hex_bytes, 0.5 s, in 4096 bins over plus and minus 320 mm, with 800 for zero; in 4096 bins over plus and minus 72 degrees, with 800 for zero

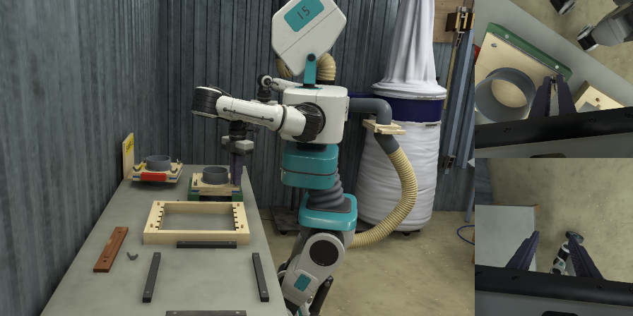R 137 439 1997, 0 100 0, 100 0 -5, 60. L 14 521 1532, 0 100 0, 70 0 -72, 13. Base. Camera 608, 1 27 96, 100 -4 0

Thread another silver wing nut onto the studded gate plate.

8008008008008008008878008008008097FC8D2BC0800800800
